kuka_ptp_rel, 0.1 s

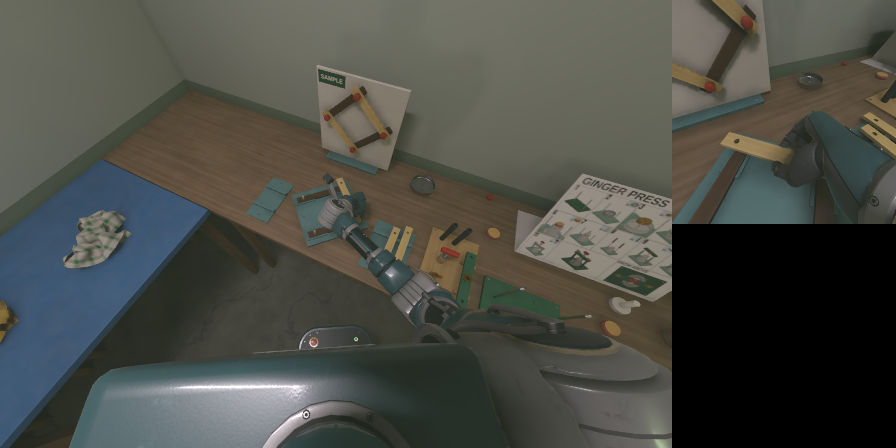R joints 19 7 -40 76 -32 -74 132, 595 -84 55, 56 15 -81, 26 -97 0, 11, tips 15 28 124, 15 63 125, 7 45 63, -10 43 56, -21 39 53. Torso joints 863. Base. Head -4 62. Camera 117 -6 765, 47 -3 -88, -6 -100 0

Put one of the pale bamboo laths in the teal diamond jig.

PTP_REL {A1 -0.02, A2 -0.12, A3 0.00, A4 -0.66, A5 -0.20, A6 0.50, A7 0.36}
GRIP(0.0)
